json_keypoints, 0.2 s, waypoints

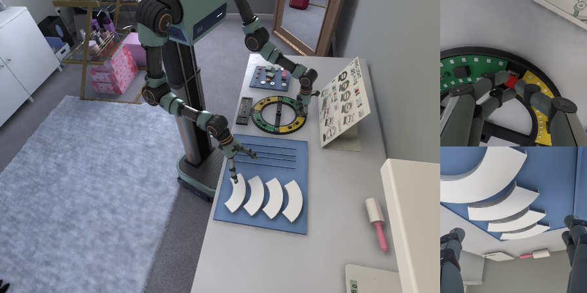R 470 -290 137, 55 0 -83, 0 100 0, 126, tips 0 -75 146, 12 74 147, -12 74 147. L 498 249 34, 0 1 -100, 72 -70 0, 1, tips 0 10 145, 12 -14 148, -12 -3 144. Base. Camera 845 -866 1121, -42 48 -77, 81 58 -8
{"right": {"points": [404.3, -290.1, 236.7, 470.6, -363.3, 136.7, 470.4, -217.2, 136.5], "thumb": [0.0, -74.9, 145.6], "index": [11.5, 73.7, 146.7], "middle": [-11.5, 73.7, 146.7]}, "left": {"points": [498.2, 248.0, 153.7, 505.7, 241.3, 33.6, 490.6, 255.9, 33.7], "thumb": [0.0, 9.8, 144.7], "index": [11.5, -13.5, 147.5], "middle": [-11.5, -3.0, 144.4]}, "base": [0.0, 0.0, 0.000]}

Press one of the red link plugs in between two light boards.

{"right": {"points": [404.0, -290.1, 236.8, 470.3, -363.3, 136.9, 470.1, -217.2, 136.6], "index": [11.5, 73.6, 146.8], "middle": [-11.5, 73.6, 146.8]}, "left": {"points": [498.0, 242.7, 178.4, 504.6, 240.9, 58.2, 490.1, 254.7, 58.8], "thumb": [0.0, 0.5, 140.8], "index": [11.5, -0.7, 142.8], "middle": [-11.5, -0.5, 143.1]}}
